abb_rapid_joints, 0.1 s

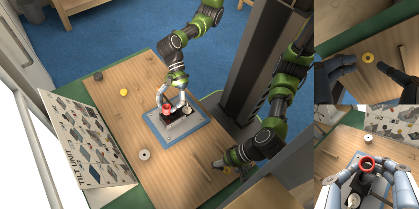R joints -22 -1 107 47 -74 65, 528 61 152, 61 35 -71, 50 -86 1, 27, tips 0 -22 145, 12 23 146, -12 22 146. L joints 30 -5 102 35 -77 118, 447 360 34, 1 0 -100, 87 -50 1, 40, tips 0 29 130, 12 -28 130, -12 -28 130. Torso joints 686. Base. Camera 793 457 886, -27 -49 -83, -85 53 -4
T_ROB_R: MoveAbsJ [-22.2,-0.7,106.8,47.5,-73.9,64.6], vmax, fine, tool0;
T_ROB_R: g_MoveTo 27.2;
T_ROB_R: Set_thumb [0.0,-22.1,144.7];
T_ROB_R: Set_index [11.5,22.8,146.4];
T_ROB_R: Set_middle [-11.5,21.7,146.3];
T_ROB_L: MoveAbsJ [30.0,-5.0,102.4,35.3,-76.9,118.1], vmax, fine, tool0;
T_ROB_L: g_MoveTo 39.6;
T_ROB_L: Set_thumb [0.0,29.0,129.8];
T_ROB_L: Set_index [11.5,-27.7,130.1];
T_ROB_L: Set_middle [-11.5,-27.7,130.3];
Set_torso [685.6];
Set_base [0.0,0.0,0.0];

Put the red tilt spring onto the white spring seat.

T_ROB_R: MoveAbsJ [-26.3,-9.0,116.7,45.3,-72.2,68.5], vmax, fine, tool0;
T_ROB_R: g_MoveTo 12.2;
T_ROB_R: Set_thumb [0.0,-10.6,140.8];
T_ROB_R: Set_index [11.5,13.3,143.6];
T_ROB_R: Set_middle [-11.5,12.0,142.8];
T_ROB_L: g_MoveTo 39.3;
T_ROB_L: Set_thumb [0.0,29.1,129.9];
T_ROB_L: Set_index [11.5,-27.0,129.8];
T_ROB_L: Set_middle [-11.5,-27.0,130.0];
Set_base [0.0,0.1,0.0];
